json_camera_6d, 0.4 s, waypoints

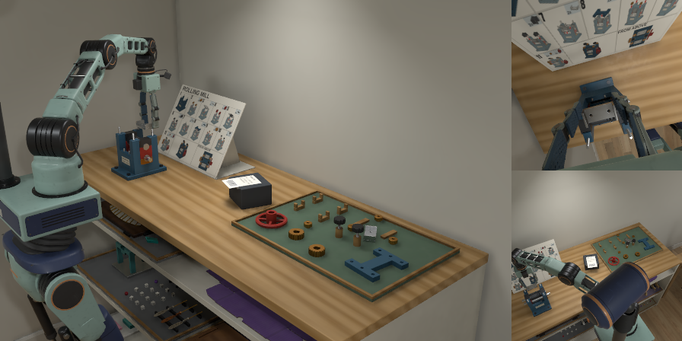R -403 -189 2281, 1 93 35, 64 27 -72, 67. Base. Camera 830, -1 -93 -36
{"arm": {"position": [-0.403, -0.189, 2.281], "rotation": [0.768, -0.235, 0.595, 0.640, 0.266, -0.721], "gripper": 0.067}, "base": [0.000, 0.000, 0.000]}

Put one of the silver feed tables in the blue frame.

{"arm": {"position": [-0.398, -0.168, 2.291], "rotation": [0.768, -0.240, 0.593, 0.640, 0.272, -0.719], "gripper": 0.057}, "base": [0.000, 0.000, 0.000]}
